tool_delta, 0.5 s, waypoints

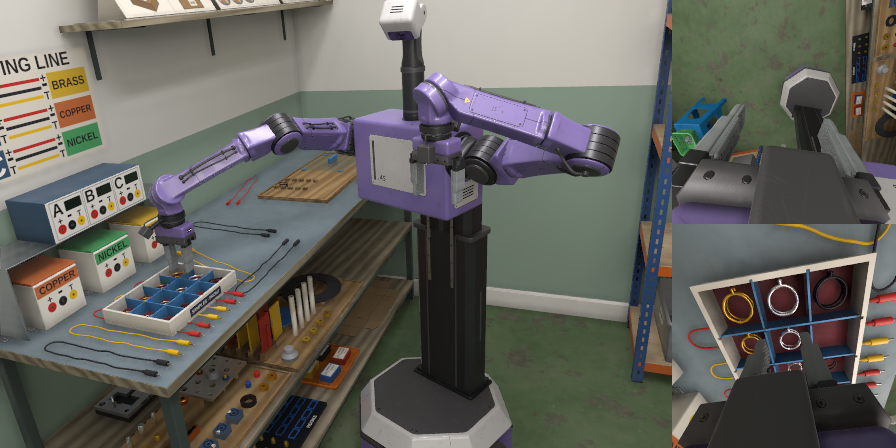R -468 635 1368, -1 100 0, 92 1 -39, 40. L 187 413 1168, 0 100 0, -69 0 73, 94. Base. Camera 714, -3 37 93, 100 8 0

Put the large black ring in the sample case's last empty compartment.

R712461485499501486500 L500500500500500500500
